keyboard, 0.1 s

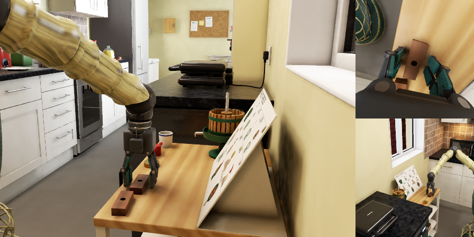R -101 376 873, 0 100 -1, 99 0 -14, 60. Camera 400, 0 22 98, 100 -1 0

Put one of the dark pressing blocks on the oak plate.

> x35
